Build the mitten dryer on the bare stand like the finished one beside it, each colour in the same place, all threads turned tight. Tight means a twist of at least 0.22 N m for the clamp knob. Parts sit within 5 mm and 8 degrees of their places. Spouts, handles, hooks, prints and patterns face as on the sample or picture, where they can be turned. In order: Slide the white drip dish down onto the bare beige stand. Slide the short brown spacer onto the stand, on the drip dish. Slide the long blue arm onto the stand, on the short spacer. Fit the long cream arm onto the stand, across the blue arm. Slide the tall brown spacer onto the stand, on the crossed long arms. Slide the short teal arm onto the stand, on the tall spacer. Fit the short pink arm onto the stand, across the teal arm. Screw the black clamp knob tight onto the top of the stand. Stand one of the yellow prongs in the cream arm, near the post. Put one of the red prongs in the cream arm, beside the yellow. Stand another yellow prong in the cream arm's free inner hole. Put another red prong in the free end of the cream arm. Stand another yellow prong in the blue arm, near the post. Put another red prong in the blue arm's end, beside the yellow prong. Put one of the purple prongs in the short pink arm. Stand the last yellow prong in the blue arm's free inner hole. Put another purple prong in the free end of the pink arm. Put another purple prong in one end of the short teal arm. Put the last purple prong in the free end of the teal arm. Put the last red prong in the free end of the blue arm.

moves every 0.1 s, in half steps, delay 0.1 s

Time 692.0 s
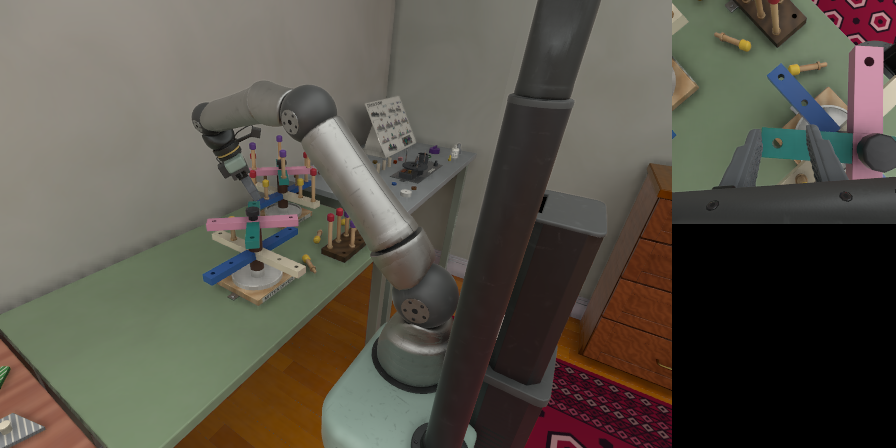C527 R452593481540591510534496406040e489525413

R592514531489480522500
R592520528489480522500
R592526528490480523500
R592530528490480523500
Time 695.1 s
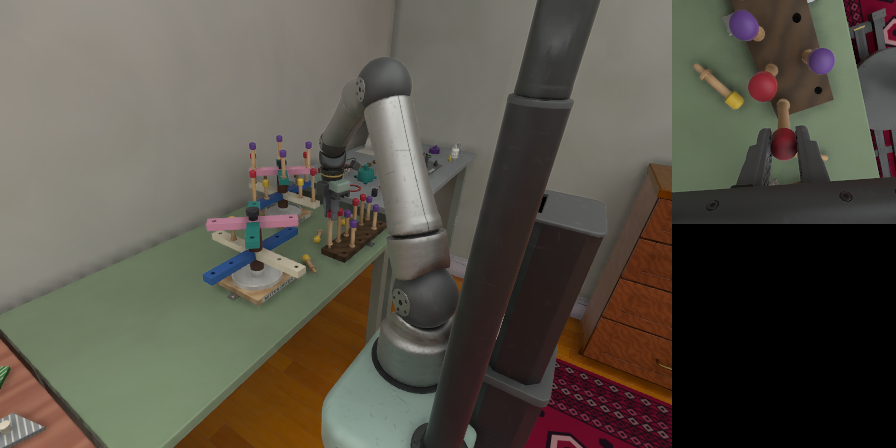C527 R501614497500600500566500425021e524512421

R448454509500500500500
R423454513
R410460513
R408462510
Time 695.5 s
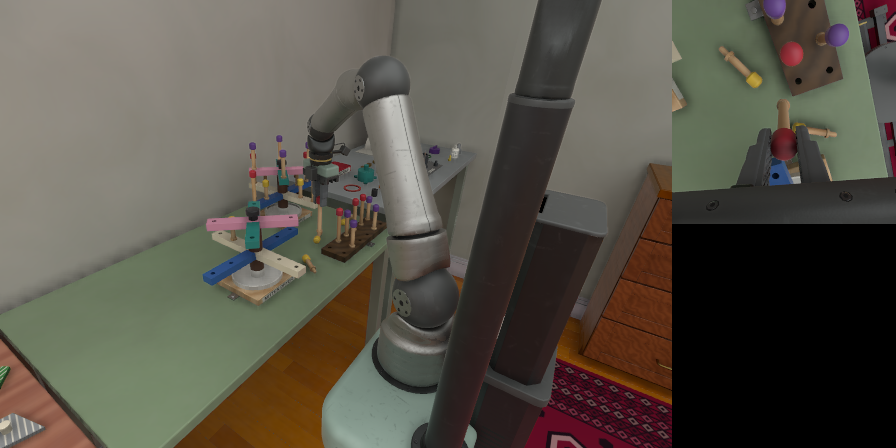C527 R490605499500600500566500425021e521513421

R406464504
R405466500
R405468494
R407468490
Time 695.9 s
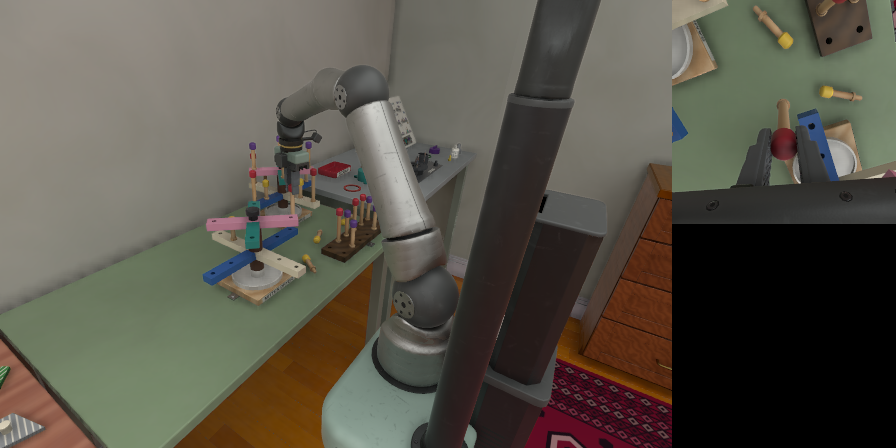C527 R466596500500600500566500425021e510519424

R407470483
R407472477
R410474468
R412476461498500501500
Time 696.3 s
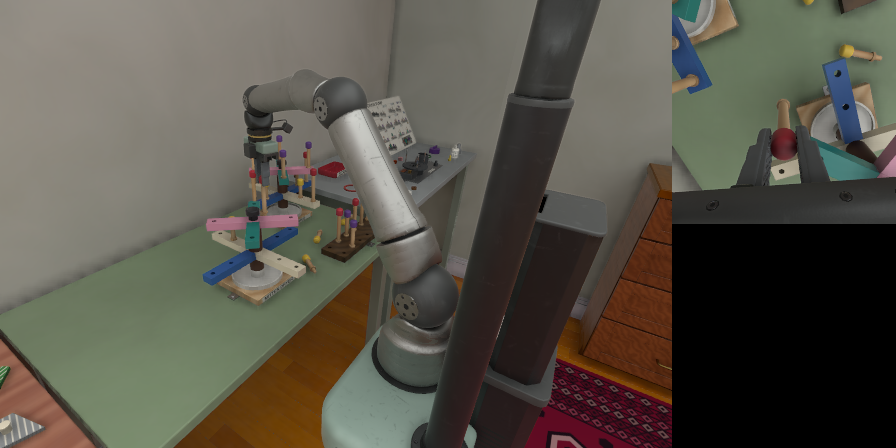C527 R446589495500600500566500425021e500524424

R414480451
R422490445
R435500442
R449514446
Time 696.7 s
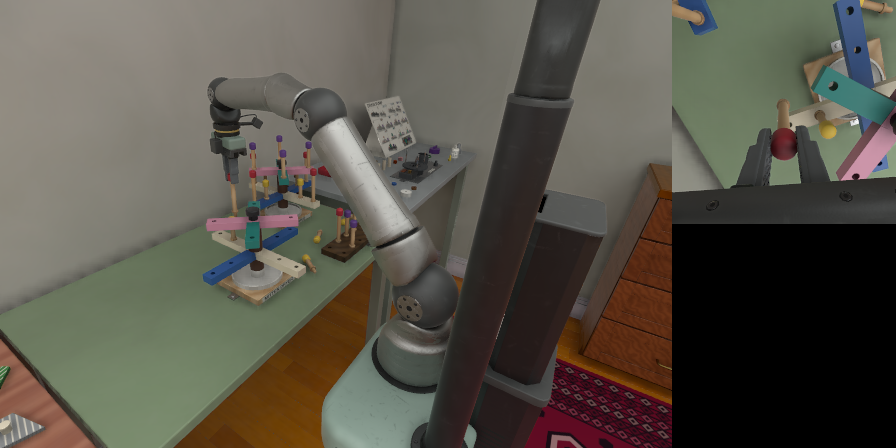C527 R427586484500600499566499425021e492527421

R470528463
R488536482
R498522494
R499508498
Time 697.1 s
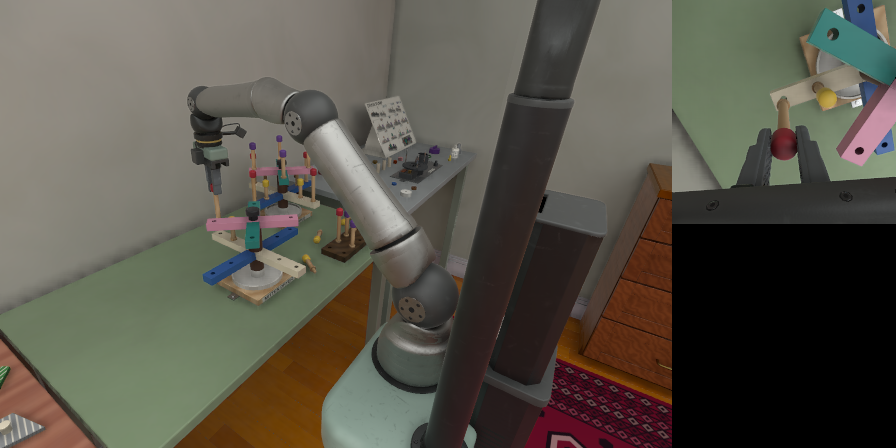C527 R422592477500600499566499425021e490527419

R500500500
hold
hold
R500504500
R500510500
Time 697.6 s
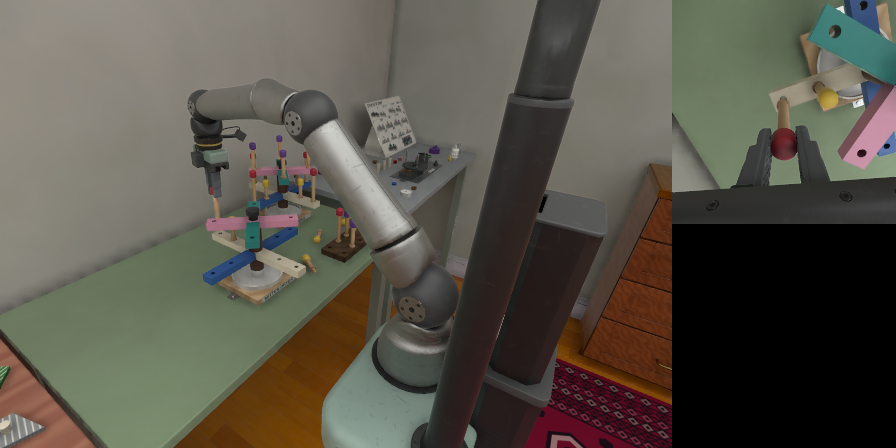C527 R421592477499600499566499425021e490527419

R500516500
R500518500
R500518500
R500520500
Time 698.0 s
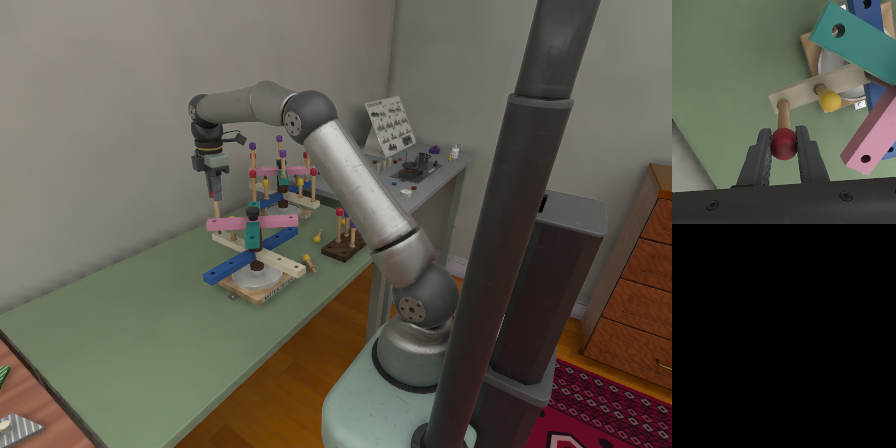C527 R422596477500600499566499425021e490528419

R500524500
R500526500
R500520500
hold
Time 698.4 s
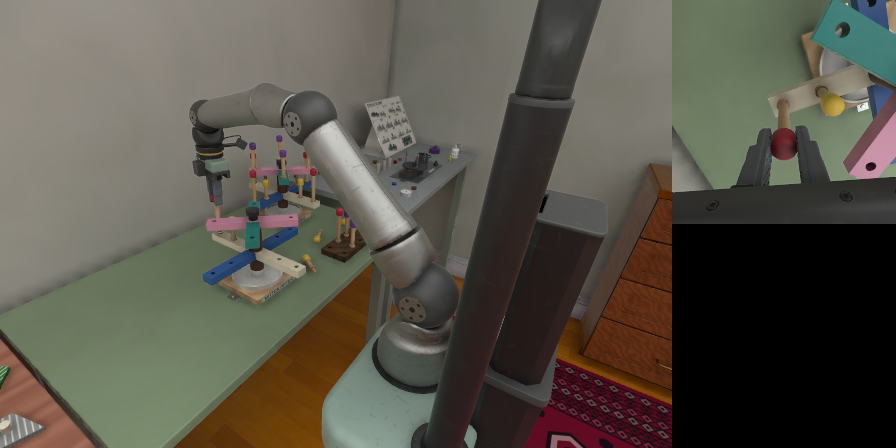C527 R422599477499600499566500425021e490528419

hold
R500506500
R500500500
hold
R500498500
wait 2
R500500500500500500519
hold
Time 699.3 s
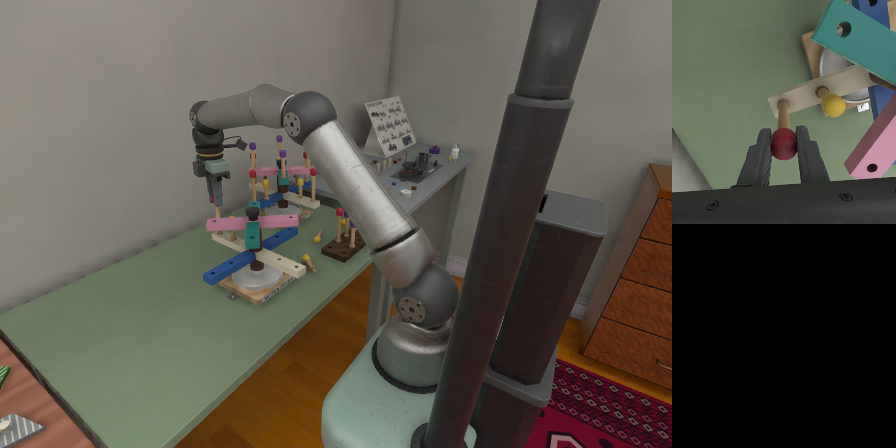C527 R422599477499600499566500425021e490528419

hold
hold
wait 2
R503474503
R510454510502498499500
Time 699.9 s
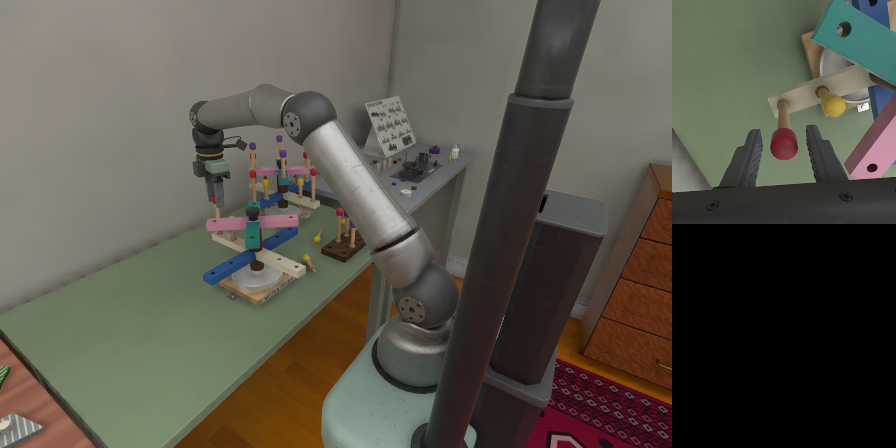C527 R422598477500600499566499425040e490528419

R531458526506492495500
R552478545512484493500
R571500559518478491500
R580516564520474489500
